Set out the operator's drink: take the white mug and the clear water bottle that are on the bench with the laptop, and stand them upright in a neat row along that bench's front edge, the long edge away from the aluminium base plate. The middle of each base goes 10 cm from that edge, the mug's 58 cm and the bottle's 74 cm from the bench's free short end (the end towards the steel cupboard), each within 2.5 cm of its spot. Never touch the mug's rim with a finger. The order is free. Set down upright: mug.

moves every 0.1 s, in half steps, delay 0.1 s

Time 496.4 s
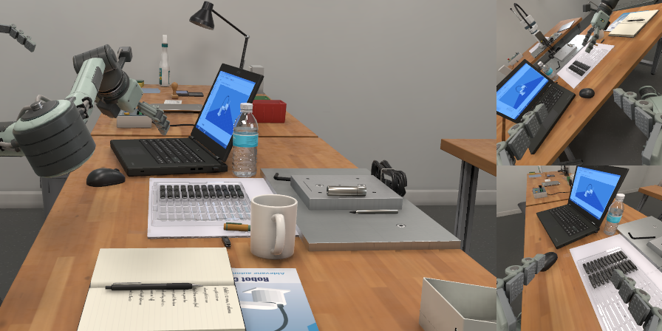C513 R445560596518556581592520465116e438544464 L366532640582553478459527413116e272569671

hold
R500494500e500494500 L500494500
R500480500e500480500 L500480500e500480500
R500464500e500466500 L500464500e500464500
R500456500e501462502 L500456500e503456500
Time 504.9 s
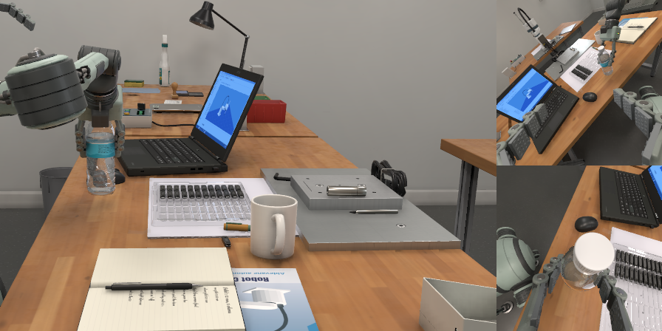C513 R426572585486578561598500522055e437528462 L366519640582554478459527413116e272557671

R500538500
R500538500
R500526500
R499512498
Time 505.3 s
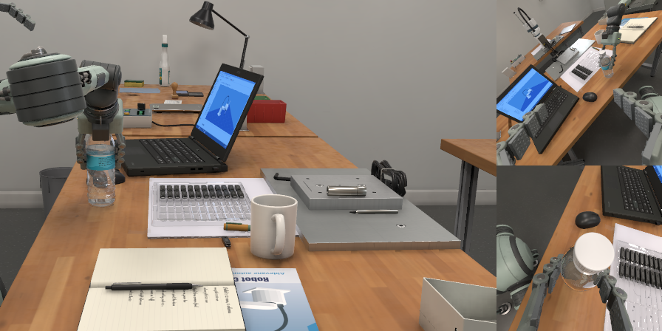C513 R426579585486578562598500522055e437528462 L366519640582554478459527413116e272557671

hold
hold
R500504500500500500532
R500502500
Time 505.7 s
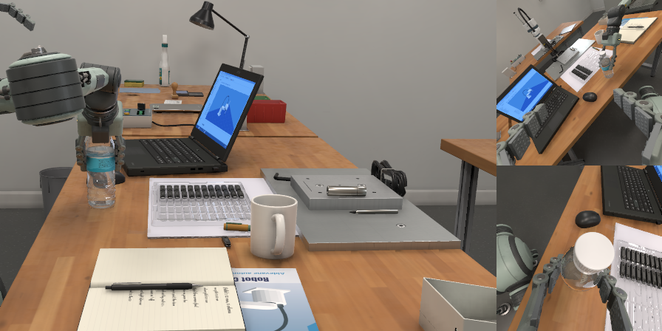C513 R426580585486577562598500522055e437528463 L366519640582553478459527413116e272557671

hold
L500500500
hold
hold
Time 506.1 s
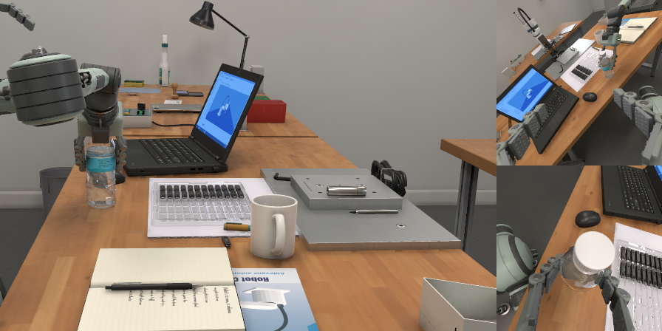C513 R426580585486577562598500522067e437528463 L366519640582553478459527413116e272557671

hold
hold
R502484487500500500529
R506466473
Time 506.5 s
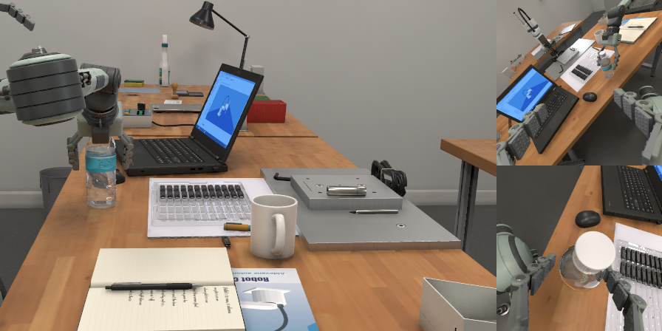C513 R426580585486577562598500522087e437528463 L366519640582554478459527413116e272557671

R510448460e450470464
R513436448e439476458
R518430439
R526432432
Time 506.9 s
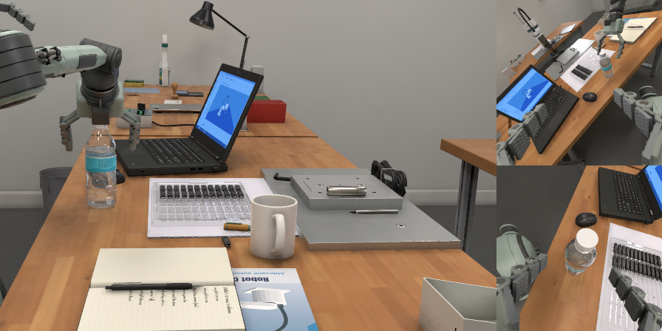C513 R429567575487577562598500522116e426521455 L366519640582553478459527413116e272557671

R544452429498502501500
R564474428498504501500
R575496431498506501500
R581510435497508500500
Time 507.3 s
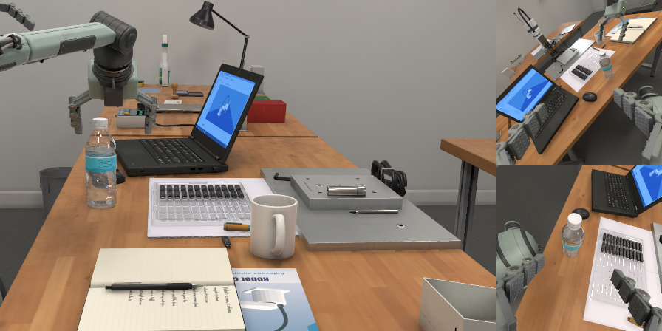C513 R440558560488577563598500519116e412520446 L366519640582553478459527413116e272557671

R585516436497510500500
R584516438499512498500
R584516438499512498500
R585516436499512498500
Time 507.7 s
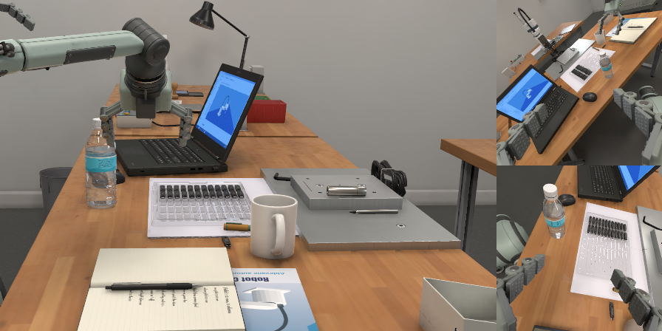C513 R458561546492577563599500512116e407521444 L366519640582553478459527413116e272557671

R585516436497514500500
R586516438497514500500
R585518439499514498500
R584518438499514498500
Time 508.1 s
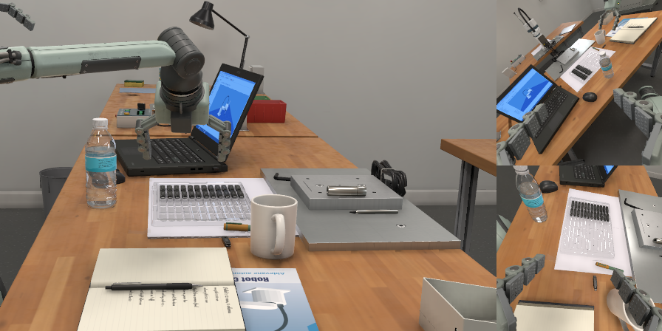C513 R477564532498577564600500503116e408522444 L366519640582553478459527413116e272557671

R584516438499514498500
R585516436500512500500
R585518439498512501500
R579516442497510500500
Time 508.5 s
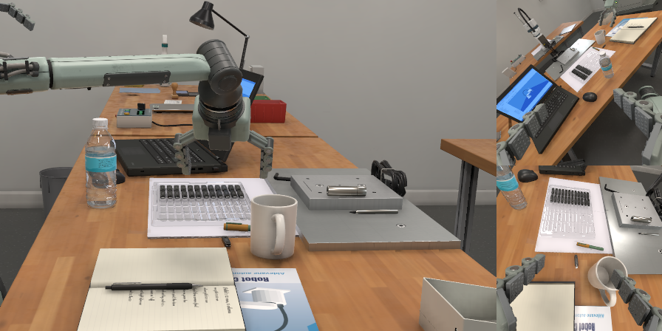C513 R495567518504576564600501493116e413524446 L366519640582553478459527413116e272557671

R567514449499508498500
R557512458499506498500
R542510472
R528508481499504498500
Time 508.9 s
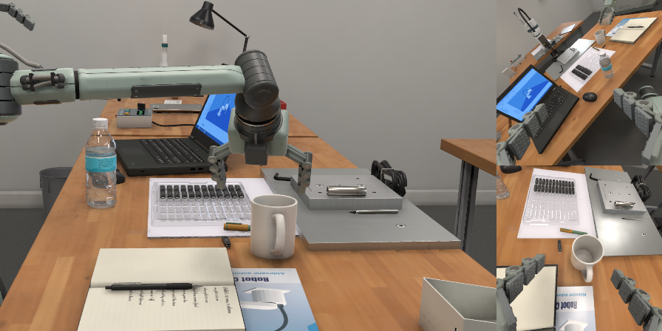C513 R508570509507577564599500489116e421527450 L366519640582553478459527413116e272557671

R515504490
hold
hold
hold
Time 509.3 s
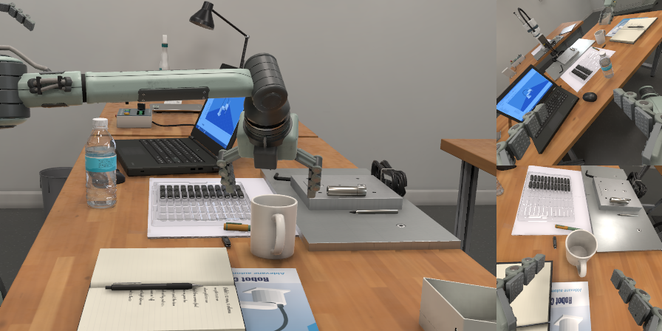C513 R512571506508577564599500487116e423528451 L366519640582553478459527413116e272557671

R501516510
R503534521
R506552534
R507564542
